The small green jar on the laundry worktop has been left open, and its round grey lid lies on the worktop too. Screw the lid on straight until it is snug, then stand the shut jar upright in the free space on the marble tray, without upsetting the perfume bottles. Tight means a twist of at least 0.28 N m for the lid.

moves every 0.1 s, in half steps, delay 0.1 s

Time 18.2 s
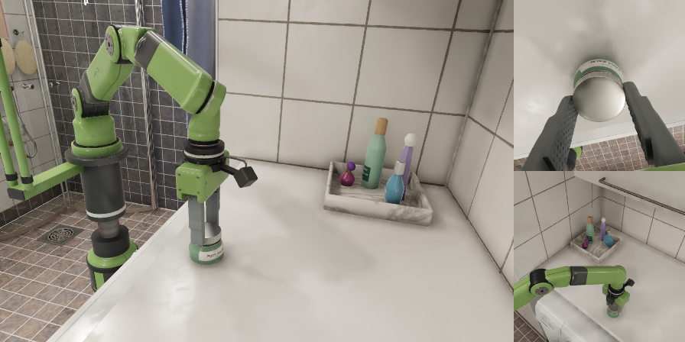C523 R481584374500600500471500404050

hold
R497520503502502501500
R499504502500502500515
R500500500
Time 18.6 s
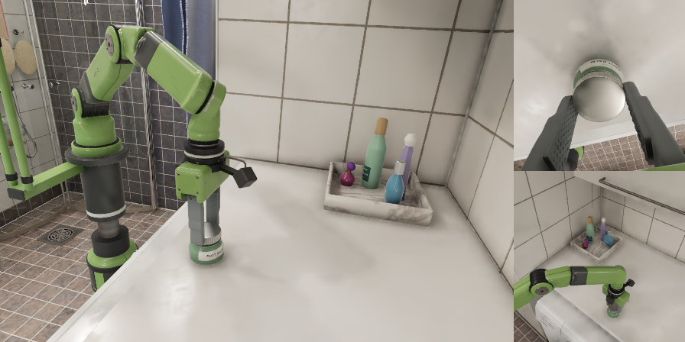C523 R481584374500600500470500405050

hold
hold
hold
R500498500498494490500
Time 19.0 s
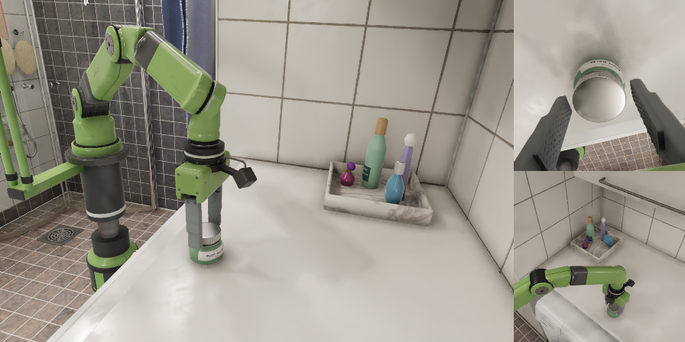C523 R481584374500600500469500405066

R503498499494484480500
R503498499493470462500
R506498501493458447500
R506498501495452437500
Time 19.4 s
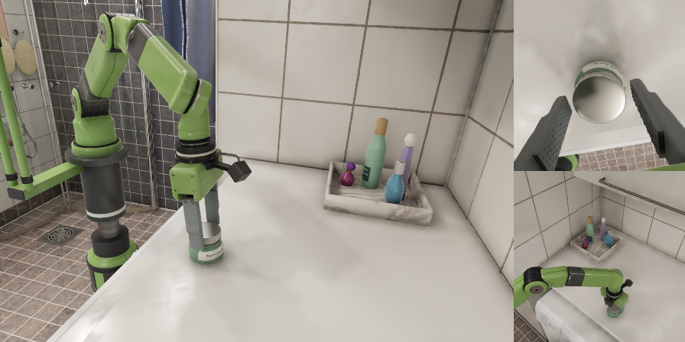C523 R482584374513599498479501402066

R508496501498450436500
R508496501505450434500
R509492504510448432500
R511490505517448431500
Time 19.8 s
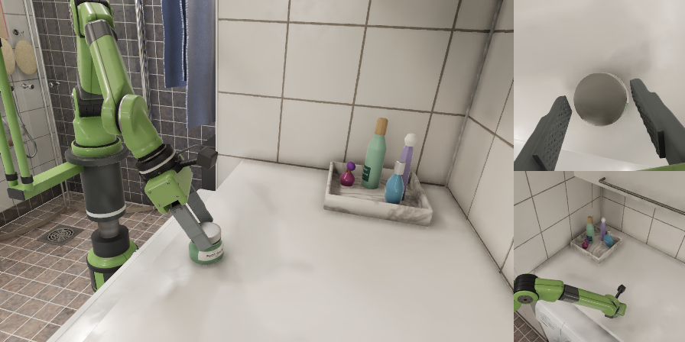C523 R483583374553585508513501401066

R510488507521448433500
R508490508522456446500
R503490508519468462460
R502494505512482479460
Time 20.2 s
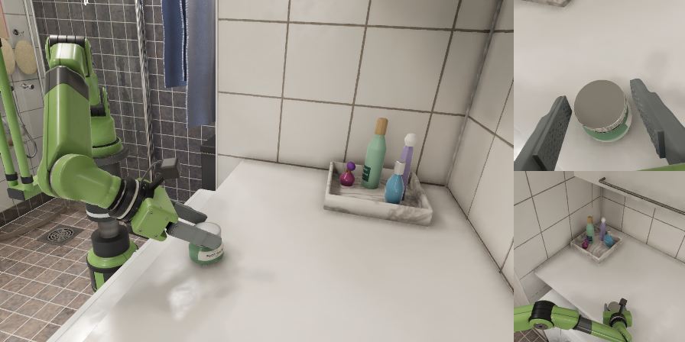C523 R484582375575556535543500410066

R501500503504492491460
R501502503501498498460
R500502500500500500490
R500502500500500500490
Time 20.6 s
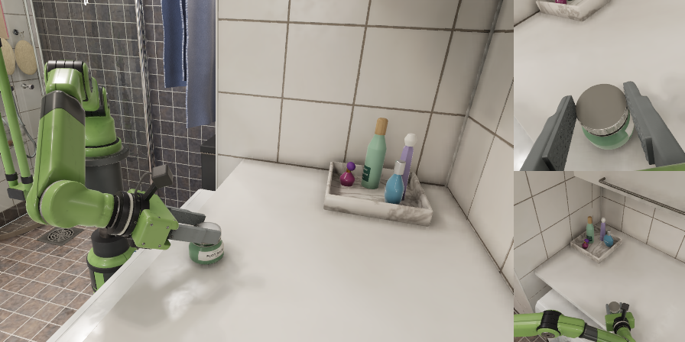C523 R485581376577544547553500415051

R500502500500500500490
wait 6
R508494506
R519482513
R535462524
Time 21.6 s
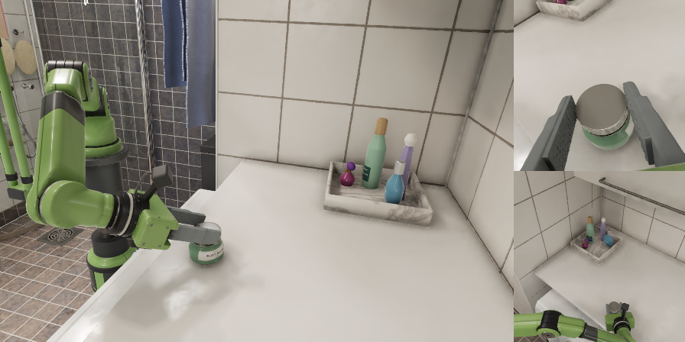C523 R485581376577544547553500415051

R548446534
R561442545
R571448551
R580466557
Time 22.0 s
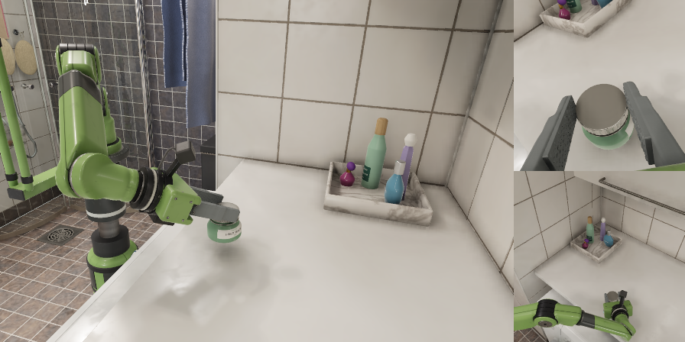C523 R494572382577544547552500415051

R587482560
R588494563
R590498564
R588500563500500500500
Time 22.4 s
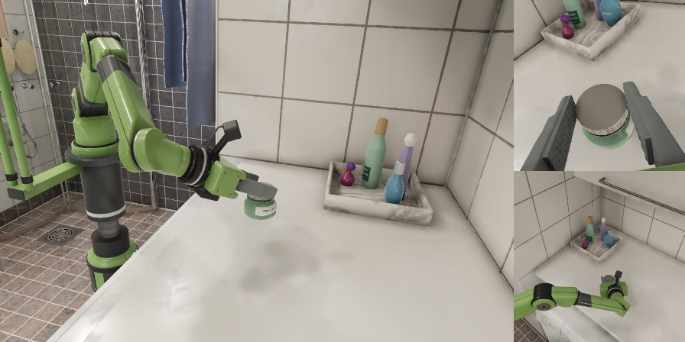C523 R511567394576544547553500415051

R590500564
R590500564
R590500564
R592500565
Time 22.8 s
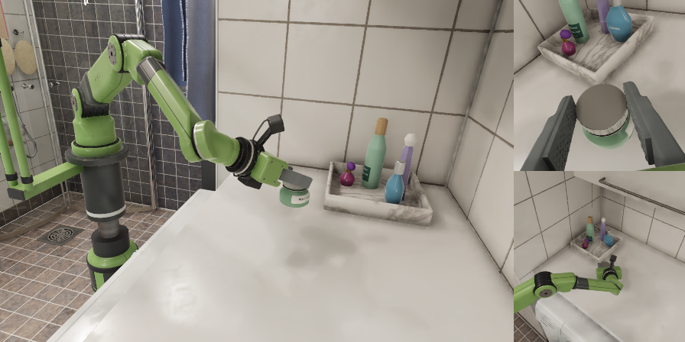C523 R526567405576544548553500415051

R592500565
R591500562
R589500561
R585500560
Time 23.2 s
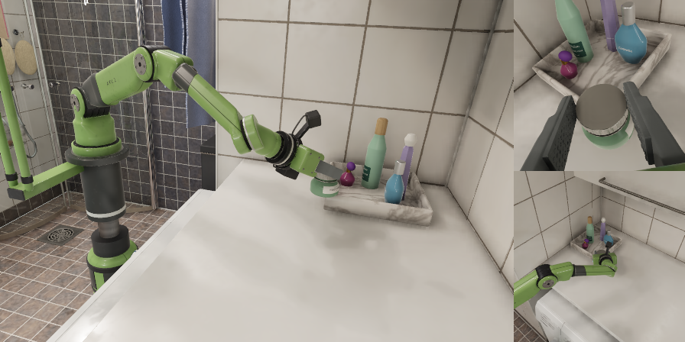C523 R547567419576544548553500415051

R577500554
R557500538
R537500525
R517500510
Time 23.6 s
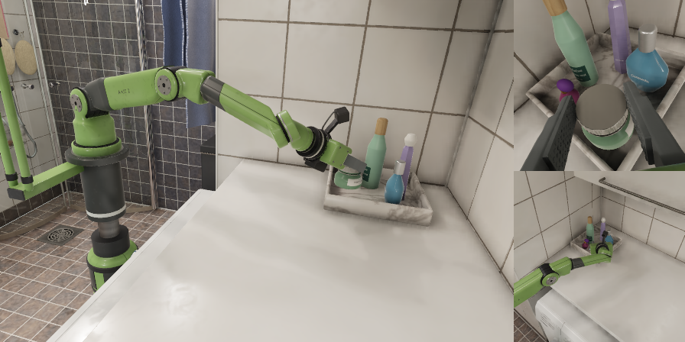C523 R562567430576544548553500415051

hold
hold
hold
hold
hold
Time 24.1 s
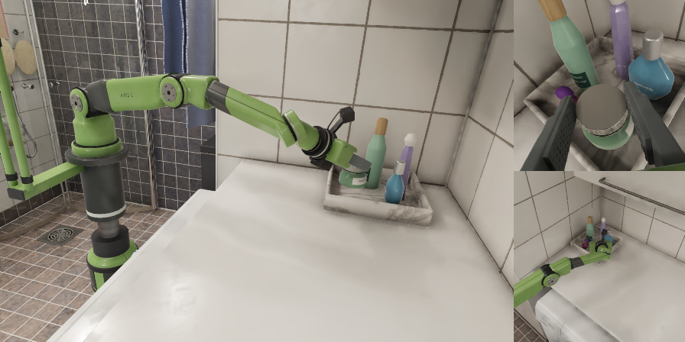C523 R564568431576544547553500415051

hold
R501498498
hold
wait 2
R497508501
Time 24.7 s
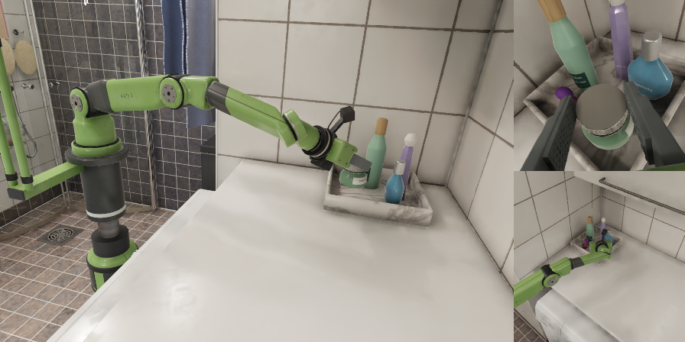C523 R564567431576544547553500415051

R497518501
R497532501
R497544501
R497546501
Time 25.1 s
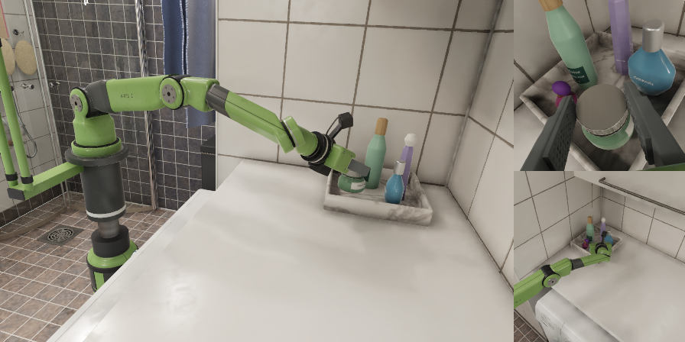C523 R564572431576544547553500415051

R500540500
R500528500
R500514500
R500506500
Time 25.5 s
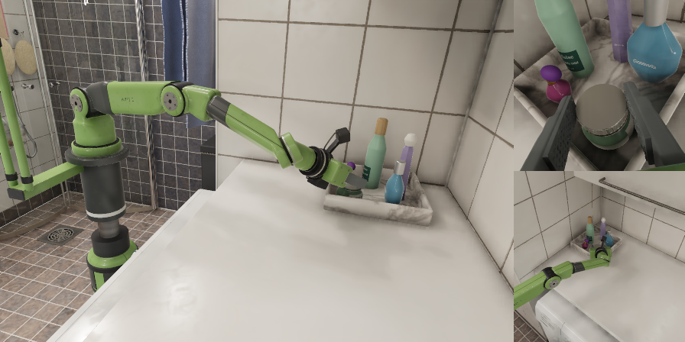C523 R564579431576544547553500415051

hold
hold
R490504493
R480504487
R471506481499500502500
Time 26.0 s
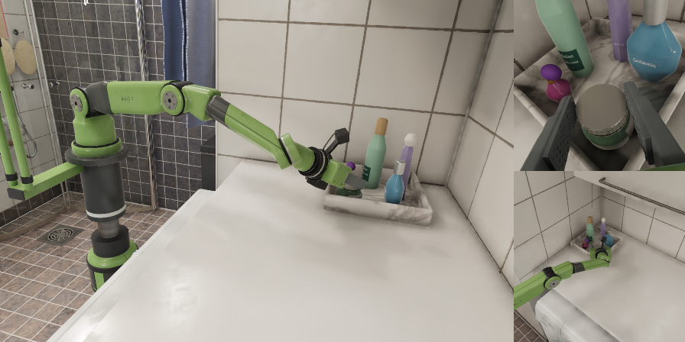C523 R563579430577543547553500415051

R471512481498500504500
R475526482498500505500
R480538485497502507500
R486542483496512509500
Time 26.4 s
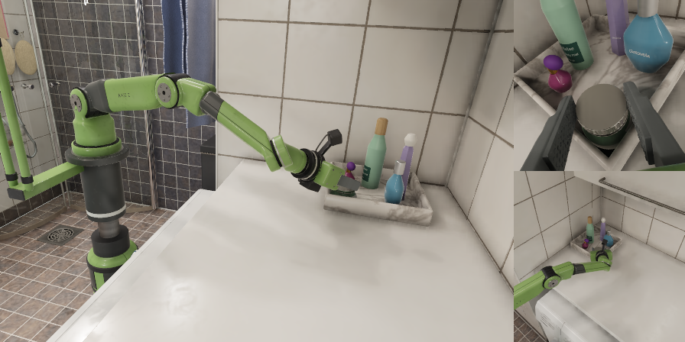C523 R559579428577543548553500415051

R488542482495524511500
R488542482495536511500
R487542479495540511500
R485542480495530511500
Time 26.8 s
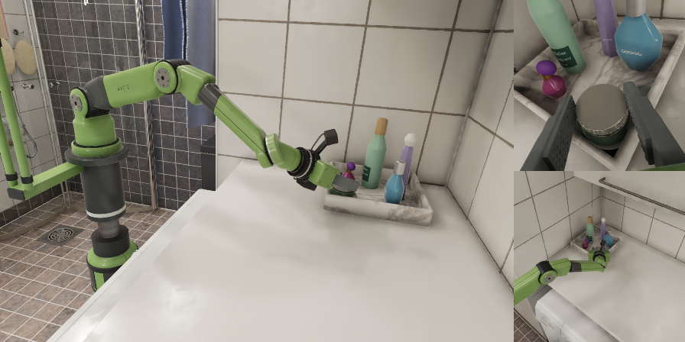C523 R560579428583542536540500408051

R483542484494516513500
hold
hold
R492518492497506507500
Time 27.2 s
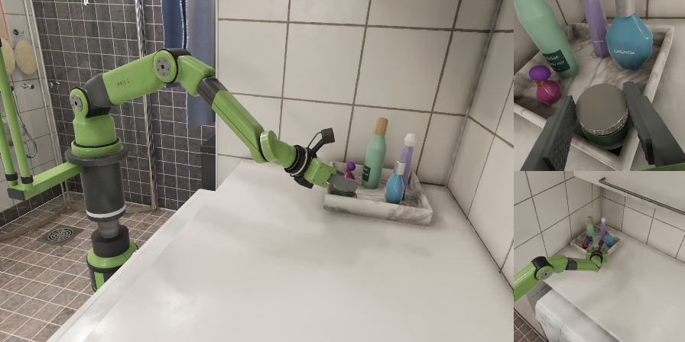C523 R560579427586542530533500405051

R503498499498504504500
R512482507
R520474513
R523484517
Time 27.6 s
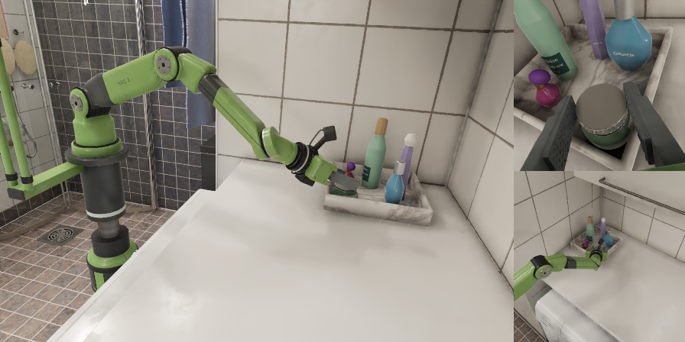C523 R561577428585544528531500405051

R520508513
R514520508
R507518503
R502508501
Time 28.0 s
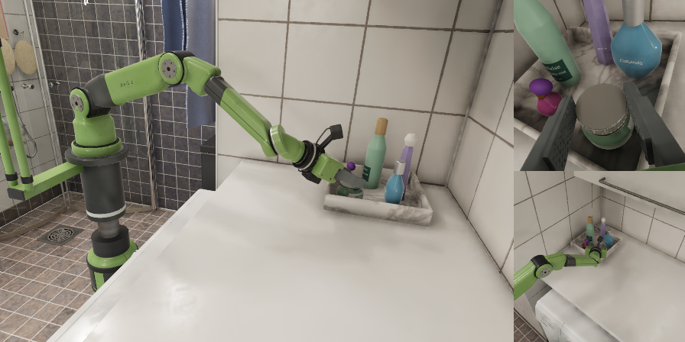C523 R565578430585544528531500405051

R500504500
hold
hold
R500502500500500500515
hold
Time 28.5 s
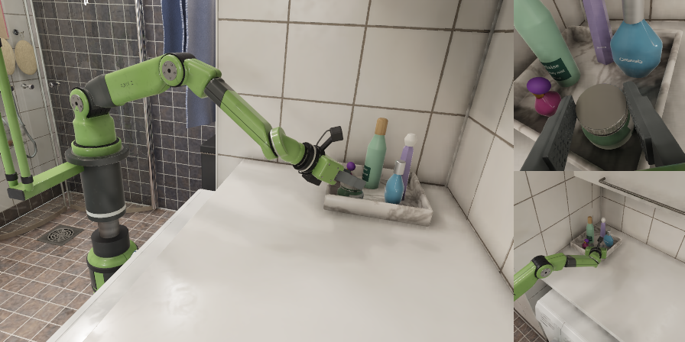C523 R565579430586544528531500405051

hold
hold
R496496498
R488488497
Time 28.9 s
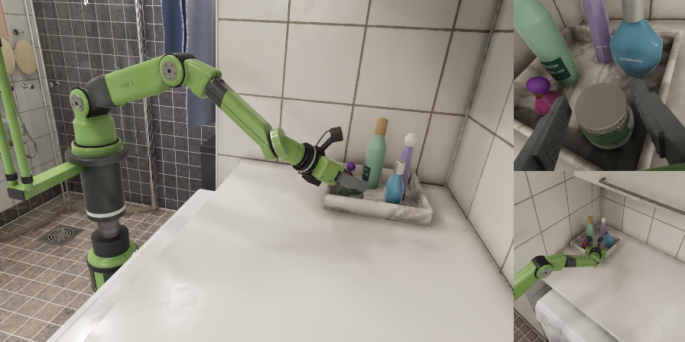C523 R565579430585544528531500405066

R477472492
R465456489
R453444483500500500512
R441436480
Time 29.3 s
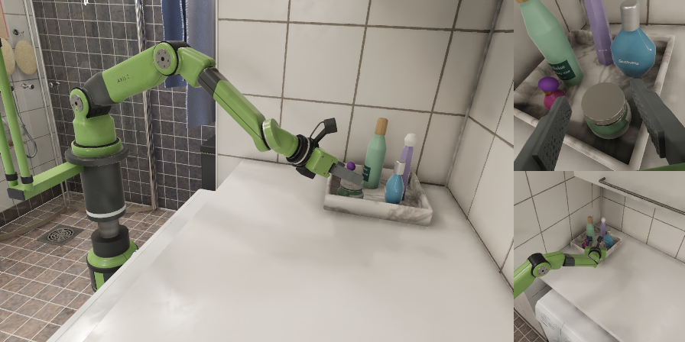C523 R559573429586544528531500405066

R435434478500500500531
R434436477
R443446481500500500516
R458462486
